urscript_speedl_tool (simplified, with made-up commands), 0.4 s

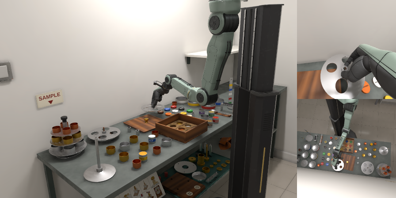R 14 563 1742, -37 93 -8, -19 1 98, 9, tips 20 37 149, 21 77 150, 8 54 76, -14 51 67. Camera 657, -1 28 96, 100 4 0

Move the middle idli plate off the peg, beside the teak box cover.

speedl(in_tool([-0.042, 0.001, 0.108, 0.00, 0.00, 0.00]), a=5)
rq_move(255)
set_thumb([0.000, 0.000, 0.000])
set_index([0.000, 0.000, 0.000])
set_middle([0.000, 0.000, 0.000])
set_ring([0.000, 0.000, 0.000])
